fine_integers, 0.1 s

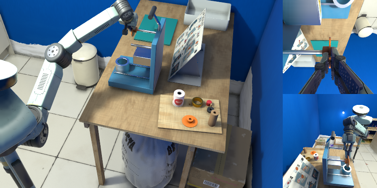R 933 133 314, 53 32 -79, -52 85 0, 3. Base. Camera 18 -838 1196, 50 48 -72, 71 -70 2
93313,13338,31444,-6732,23954,2310,327,0,0,0

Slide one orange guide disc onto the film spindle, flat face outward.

93626,12846,31444,-6720,23950,2306,23,-1,-12,5
